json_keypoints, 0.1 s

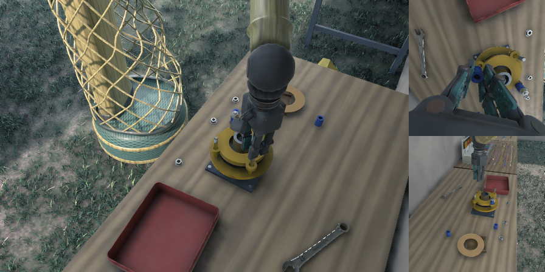R 657 -794 198, 0 0 -100, -58 81 0, 19. Camera 627 -1288 815, -12 63 -77, 98 18 0
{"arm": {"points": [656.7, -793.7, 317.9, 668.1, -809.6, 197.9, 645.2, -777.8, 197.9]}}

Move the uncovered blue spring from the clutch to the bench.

{"arm": {"points": [659.4, -829.5, 300.4, 664.2, -838.0, 180.4, 654.2, -820.7, 180.4]}}
